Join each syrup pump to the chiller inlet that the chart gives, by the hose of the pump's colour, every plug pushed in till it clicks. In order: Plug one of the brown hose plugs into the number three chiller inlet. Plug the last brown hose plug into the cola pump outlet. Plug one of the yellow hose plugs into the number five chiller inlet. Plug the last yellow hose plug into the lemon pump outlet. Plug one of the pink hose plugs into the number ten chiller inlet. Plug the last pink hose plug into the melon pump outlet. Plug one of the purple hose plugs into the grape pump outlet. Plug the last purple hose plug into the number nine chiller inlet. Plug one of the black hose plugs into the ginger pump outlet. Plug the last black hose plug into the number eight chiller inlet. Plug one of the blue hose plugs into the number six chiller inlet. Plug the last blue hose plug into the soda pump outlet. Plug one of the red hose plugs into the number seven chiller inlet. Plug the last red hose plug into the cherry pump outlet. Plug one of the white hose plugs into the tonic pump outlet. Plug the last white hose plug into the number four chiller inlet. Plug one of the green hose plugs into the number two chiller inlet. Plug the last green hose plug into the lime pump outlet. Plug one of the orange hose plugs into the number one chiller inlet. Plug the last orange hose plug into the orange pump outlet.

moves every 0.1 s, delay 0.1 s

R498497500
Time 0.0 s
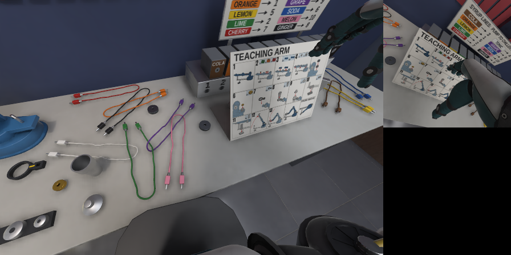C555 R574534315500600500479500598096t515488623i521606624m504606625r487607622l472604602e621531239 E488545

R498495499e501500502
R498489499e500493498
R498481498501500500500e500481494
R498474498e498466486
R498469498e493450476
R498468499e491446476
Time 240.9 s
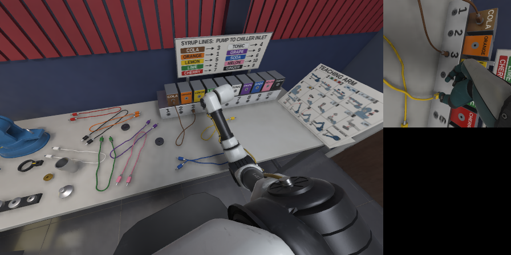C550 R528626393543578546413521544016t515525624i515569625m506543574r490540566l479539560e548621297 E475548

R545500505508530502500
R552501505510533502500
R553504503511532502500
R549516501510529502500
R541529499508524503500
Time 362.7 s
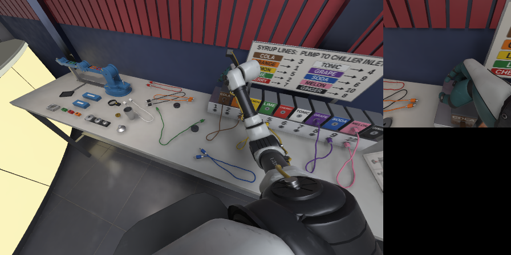C550 R540593418449576541548485587016t515525624i515569625m507543574r490540566l478539560e569604309 E475548

B518509514
B527514521
B535519527
B541523531
B545526534
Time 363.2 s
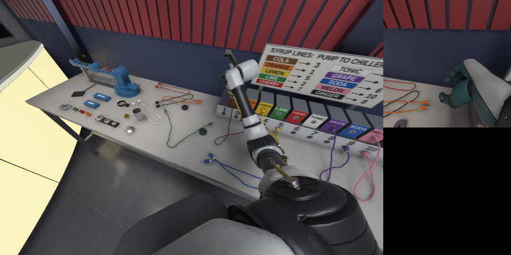C550 R538592419449575541548485587016t515525624i515569625m507543574r490540566l478539560e563605311 E475548

B546527536
B547527537
B546526536
B543524533
B538521530
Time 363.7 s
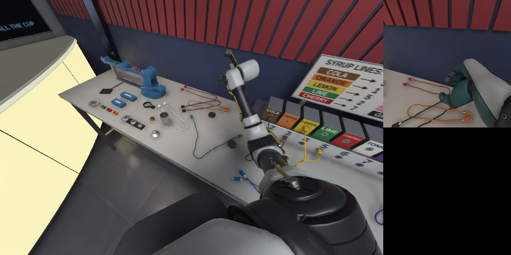C550 R539593419449575541548485587016t515525624i515569625m507543574r490540566l478539560e565604310 E475548

B532517525
B525513519
B516509512
B507504506
hold
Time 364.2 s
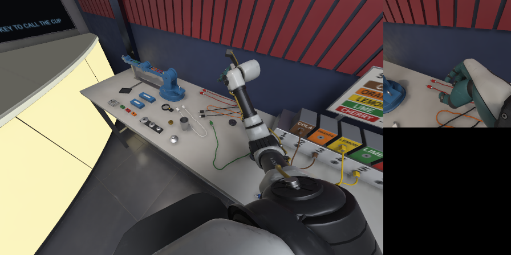C550 R540593418449576541548485587016t515525624i515569625m507543574r490540566l478539560e567604309 E475548

hold
hold
hold
hold
hold
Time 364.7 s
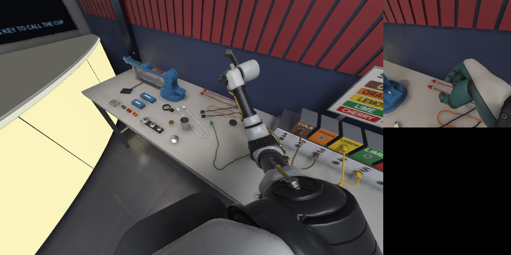C550 R539593419449575541548485587016t515525624i515569625m507543574r490540566l478539560e565604310 E475548

hold
hold
hold
hold
R494510497497494498500
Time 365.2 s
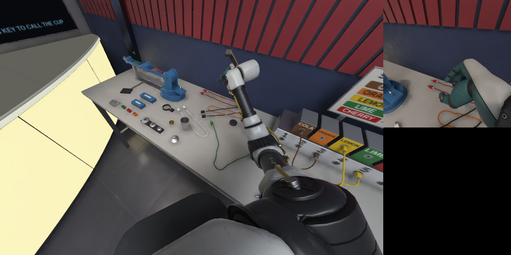C550 R539593419449575541548485587016t515525624i515569625m507543574r490540566l478539560e565604310 E475548

R488525496494488496500
R481541493491481495500
R477550491491477495500
R475556488491474496500
R475557486493474498500
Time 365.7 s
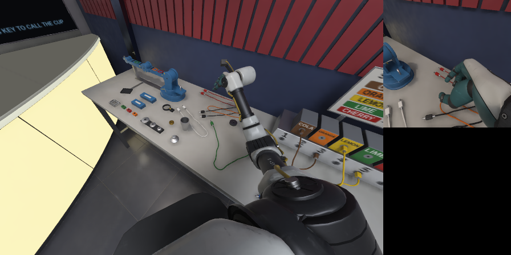C550 R532608416446582521526493596016t515525624i515569625m507543574r490540566l478539560e563606310 E475548

R475556484495475500500
R478554484497477502500
R484544487499483502500
R492530492500489502500
R497514496
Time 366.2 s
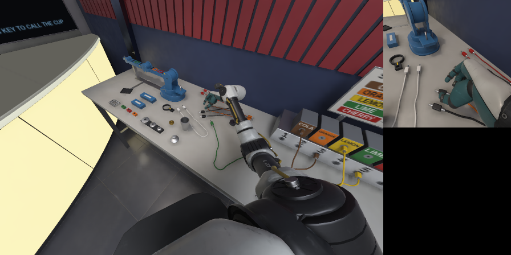C550 R521636409444582491485500599016t515525624i515569625m507543574r490540566l478539560e559609309 E475548

R499503498
hold
hold
R498504503
R497511507501501499500
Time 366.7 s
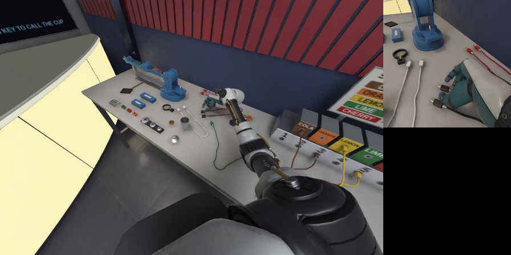C550 R520640408444582489481500598016t515525624i515569625m507543574r490540566l478539560e558609309 E475548

R497515506
R499514502
R500510499
R501506498
R500502498
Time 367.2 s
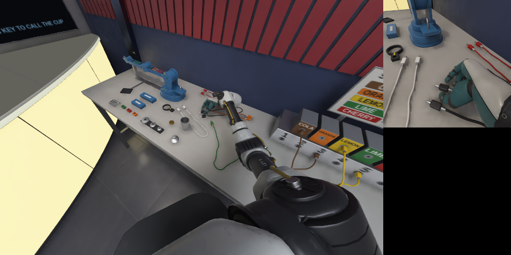C550 R520647410444582490482500598016t515525624i515569625m507543574r490540566l478539560e554609310 E475548

hold
hold
Rt500503500i500495500
hold
Rt500503500i500495500
Rt500503500i501495500
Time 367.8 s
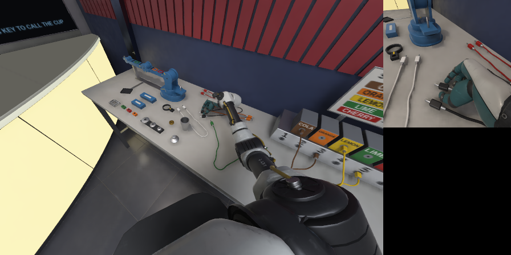C550 R520648410444582490482500598012t515527624i515565625m507544574r490540566l478539560e554609310 E475548

Rt500503500i501495500
Rt499504500i500495500
Ri500495500
Rt499504500i500495500
Rt500506499i501493498
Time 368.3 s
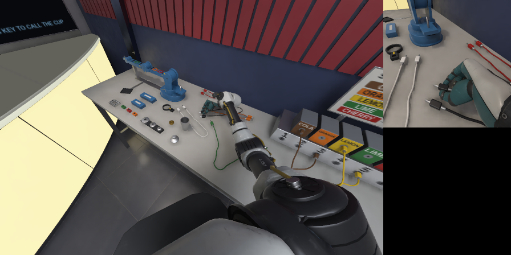C550 R520648410444582490482500598006t516531624i516559626m506544574r490540566l478539560e554609310 E475548

Rt501519493i503481491m500500497r500500498l501501498
Rt503531486i506471484r500500497
Rm500500497r500500497l501500497
Rt502522492i504480491m500500497r500500497l501500497
Rt500514496i502486495m500500497r500500497
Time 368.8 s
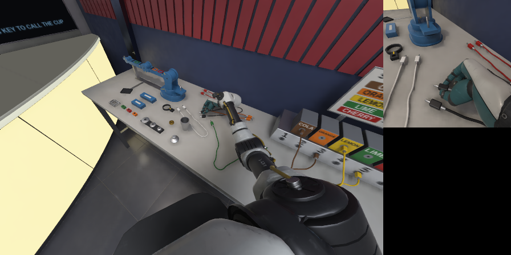C550 R520648410444582490482500598003t516533624i516556625m507544572r490540564l479540558e554609310 E475548

Rm500500497r500500497l500500498
Rm500500497r500500497l500500498
Rt501514495i503485494m500500497l500500498
R500496498m500500497r500501497l500501498
R500486498
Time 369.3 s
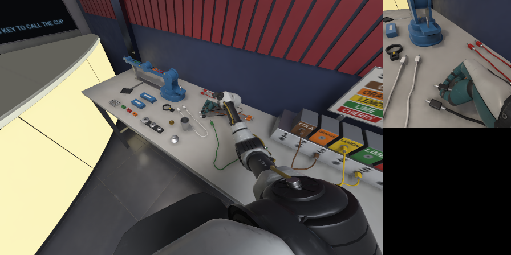C550 R520648410444582490482500598003t516532624i516557625m507544567r490540559l479539553e554609310 E475548

R501473499i502486494m500500497l500501499
R503457500501497499500m500501498r499501499l500501499
R507448499502495499500
R512443499503495497500t501516495i502484494r500502499l500501499
R516444498503496496500t502520493i503481492
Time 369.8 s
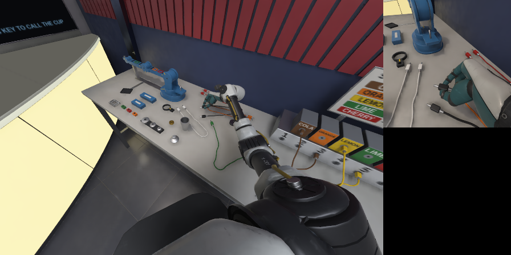C550 R521636410445583489480499598004t516532624i516557625m507545563r490541557l478541552e558606312 E475548

R518444498503496495500t503523491i504478490
R520445497504497495500t503526489i505475487
R520445496505498495500t502519493i503482492m500500499r499501499
R521445495505499495500t502513496i502486495
R521445495506500494500
